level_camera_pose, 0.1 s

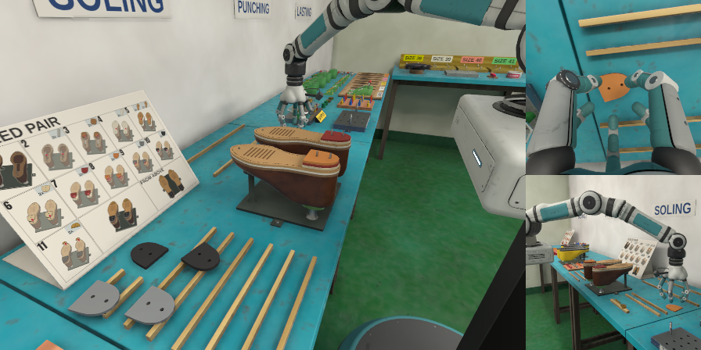R 114 353 1066, 1 100 0, -99 1 -11, 65, tips 0 -41 147, 38 -12 146, 24 33 147, -24 33 147, -39 -13 147. Base. Camera 1209, 0 48 88, 100 1 0
R529588516501600500401501489065t500500500i500500500m500500500r500500500l500500500 B500500500

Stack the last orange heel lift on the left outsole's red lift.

R529590516501600500401501489065l500501501
